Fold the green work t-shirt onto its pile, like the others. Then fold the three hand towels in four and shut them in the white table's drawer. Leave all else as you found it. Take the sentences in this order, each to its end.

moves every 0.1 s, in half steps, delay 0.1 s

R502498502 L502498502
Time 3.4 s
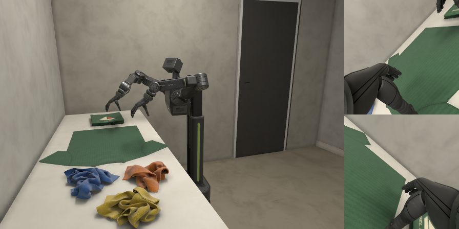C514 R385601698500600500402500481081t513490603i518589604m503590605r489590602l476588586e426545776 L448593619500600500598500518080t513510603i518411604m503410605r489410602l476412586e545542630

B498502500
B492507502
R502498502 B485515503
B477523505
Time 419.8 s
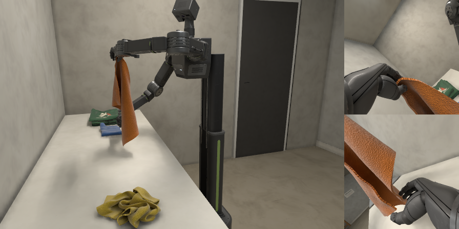C514 R426600612570514430429500429042t512512605i518567605m503567605r489567602l477569592e468561693 L424506590463570562521571432000t515460602i518448607m505453605r490458602l477456592e507489511

R492498514
R498498509
hold
hold
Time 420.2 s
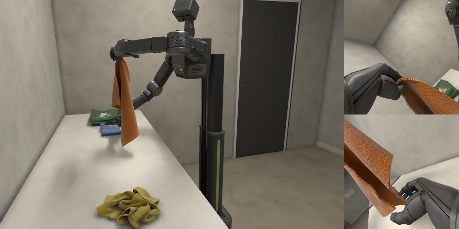C514 R425600614570514430429500429042t512512605i518567605m503567605r489567602l477569592e467560693 L424506590464570562521571432000t515460602i518448607m505453605r490458602l477456592e507489511

hold
hold
hold
hold
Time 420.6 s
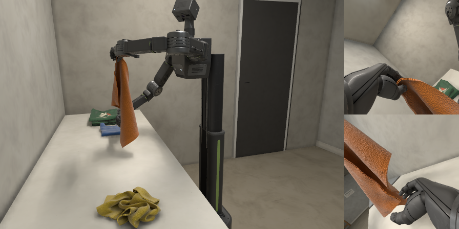C514 R425600614570514430429500429042t512512605i518567605m503567605r489567602l477569592e467560693 L424506590463570562521571432000t515460602i518448607m505453605r490458602l477456592e507489511

hold
hold
hold
hold
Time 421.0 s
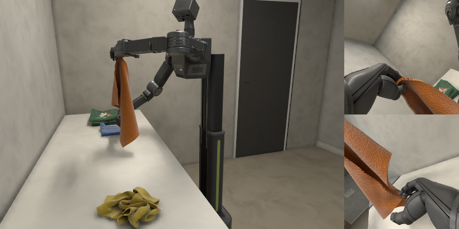C514 R425600614570514430429500429042t512512605i518567605m503567605r489567602l477569592e467560693 L424506590464570562521571432000t515460602i518448607m505453605r490458602l477456592e507489511

hold
hold
hold
hold
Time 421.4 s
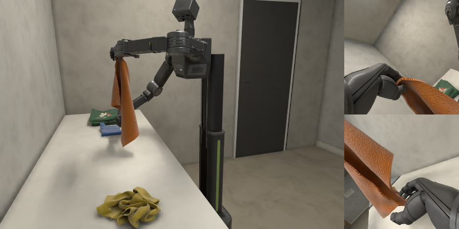C514 R425600614570514430429500429042t512512605i518567605m503567605r489567602l477569592e467560693 L424506590464570562521571432000t515460602i518448607m505453605r490458602l477456592e507489511

hold
hold
hold
hold
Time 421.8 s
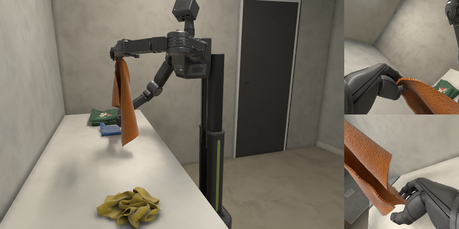C514 R425600614570514430429500429042t512512605i518567605m503567605r489567602l477569592e467560693 L424506590464570562521571432000t515460602i518448607m505453605r490458602l477456592e507489511

hold
hold
hold
hold
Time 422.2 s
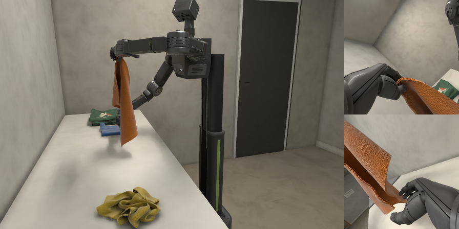C514 R425600614570514430429500429042t512512605i518567605m503567605r489567602l477569592e467560693 L424506590464570562521571432000t515460602i518448607m505453605r490458602l477456592e507489511

hold
hold
hold
hold
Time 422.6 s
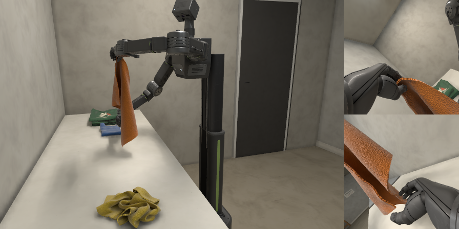C514 R425600614570514430429500429042t512512605i518567605m503567605r489567602l477569592e467560693 L424506590464570562521571432000t515460602i518448607m505453605r490458602l477456592e507489511

hold
hold
hold
hold
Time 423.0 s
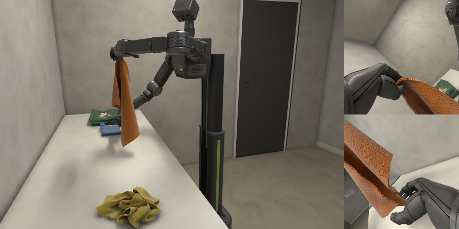C514 R425600614570514430429500429042t512512605i518567605m503567605r489567602l477569592e467560693 L424506590464570562521571432000t515460602i518448607m505453605r490458602l477456592e507489511

hold
hold
hold
hold
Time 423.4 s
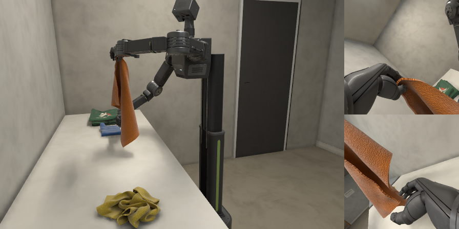C514 R425600614570514430429500429042t512512605i518567605m503567605r489567602l477569592e467560693 L424506590464570562521571432000t515460602i518448607m505453605r490458602l477456592e507489511

hold
hold
hold
hold
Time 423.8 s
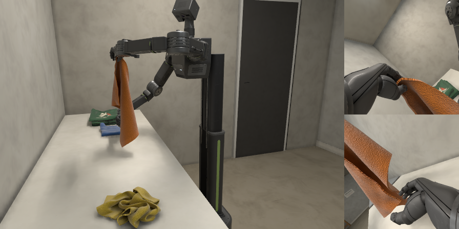C514 R425600614570514430429500429042t512512605i518567605m503567605r489567602l477569592e467560693 L424506590464570562521571432000t515460602i518448607m505453605r490458602l477456592e507489511

hold
hold
hold
hold
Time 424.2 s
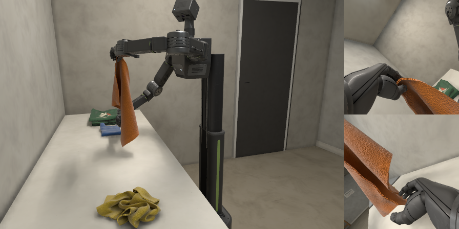C514 R425600614570514430429500429042t512512605i518567605m503567605r489567602l477569592e467560693 L424506590463570562521571432000t515460602i518448607m505453605r490458602l477456592e507489511

hold
hold
hold
hold
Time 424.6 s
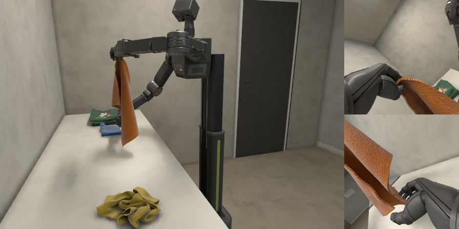C514 R425600614570514430429500429042t512512605i518567605m503567605r489567602l477569592e467560693 L424506590464570562521571432000t515460602i518448607m505453605r490458602l477456592e507489511

hold
hold
hold
hold
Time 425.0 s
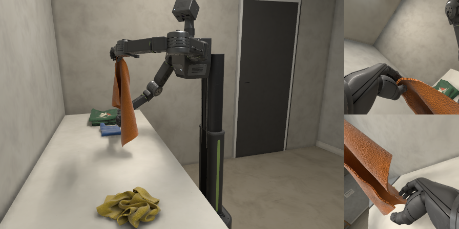C514 R425600614570514430429500429042t512512605i518567605m503567605r489567602l477569592e467560693 L424506590464570562521571432000t515460602i518448607m505453605r490458602l477456592e507489511

hold
hold
hold
hold
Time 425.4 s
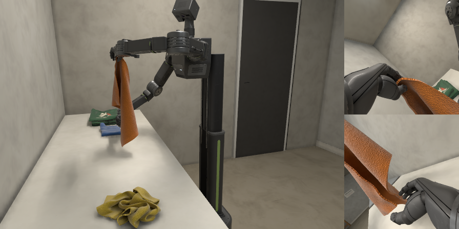C514 R425600614570514430429500429042t512512605i518567605m503567605r489567602l477569592e467560693 L424506590464570562521571432000t515460602i518448607m505453605r490458602l477456592e507489511

hold
hold
hold
hold
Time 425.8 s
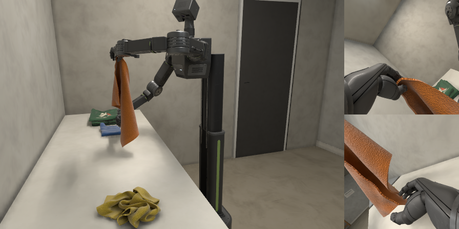C514 R425600614570514430429500429042t512512605i518567605m503567605r489567602l477569592e467560693 L424506590464570562521571432000t515460602i518448607m505453605r490458602l477456592e507489511

hold
hold
hold
hold
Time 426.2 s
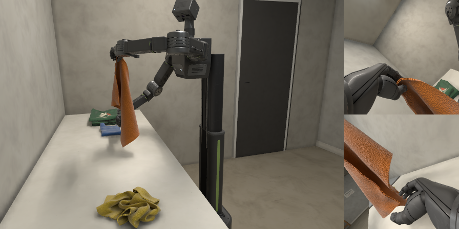C514 R425600614570514430429500429042t512512605i518567605m503567605r489567602l477569592e467560693 L424506590464570562521571432000t515460602i518448607m505453605r490458602l477456592e507489511

hold
R502500500
R504500497
R507500493
R510502488t500501500r500499500l500499500
R511502486i500499500m500499500
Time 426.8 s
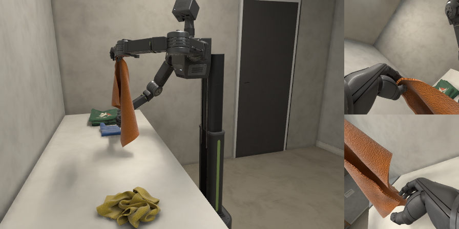C514 R425600614570514430429500429042t512512605i518567605m503567605r489567602l477569592e467560693 L424506590464570562521571432000t515460602i518448607m505453605r490458602l477456592e507489511

R513502485i499500500m500499500
R517502484500502500500i500499500
R519502484t500501500i500500501r500499500
R520502486t501500500i500499500m500499500e505504503
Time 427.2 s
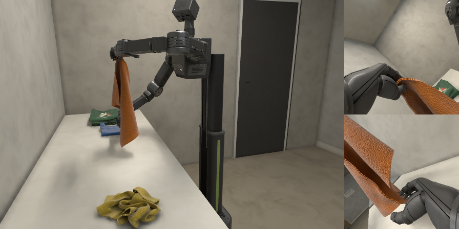C514 R427601612570514430429500429041t512513605i518566605m503566605r489566602l477568592e468561692 L424506590464570562521571432000t515460602i518448607m505453605r490458602l477456592e507489511

R522502490t500501500r500499500
R521502492
R521500494
R516500497
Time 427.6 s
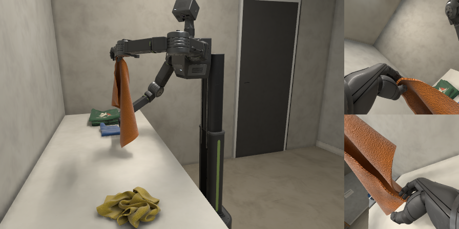C514 R430602609569514429429500430039t513514605i518565605m503565605r489565602l477568592e469562693 L424506590464570562521571432000t515460602i518448607m505453605r490458602l477456592e507489511

R514498497
hold
hold
hold
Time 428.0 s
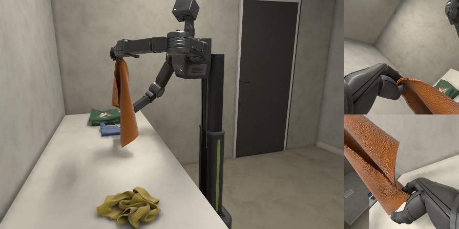C514 R432602608569514429429500430039t512514605i518565605m503565605r489565602l477568592e471562694 L424506590464570562521571432000t515460602i518448607m505453605r490458602l477456592e507489511

R502500502
hold
hold
hold
